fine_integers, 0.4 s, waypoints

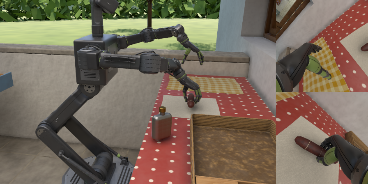R 558 -14 43, 2 -1 -100, 100 -7 2, 35, tips 15 21 124, 21 70 125, 4 71 125, -13 72 121, -28 68 109. L 558 259 193, -1 0 -100, -100 0 1, 96, tips 15 12 123, 21 -106 124, 4 -106 125, -13 -107 122, -28 -104 102. Base. Camera 486 -1390 565, -16 93 -33, 99 17 1
55795,-1448,4254,22794,21321,56,3496,1533,2072,12444,2087,7008,12549,413,7128,12546,-1259,7219,12082,-2775,6793,10873,55839,25872,19330,22146,-22135,-109,9600,1502,1197,12309,2111,-10566,12424,399,-10619,12530,-1256,-10691,12154,-2816,-10436,10223,0,0,0

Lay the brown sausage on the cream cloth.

55799,-1444,1959,22835,21221,140,2003,1517,3670,12128,2155,6201,12403,446,6662,12421,-1252,7019,12031,-2796,6765,10871,55807,25851,19353,22144,-22137,-111,9600,1500,1197,12309,2112,-10565,12424,399,-10618,12530,-1257,-10691,12154,-2816,-10436,10223,-9,0,0
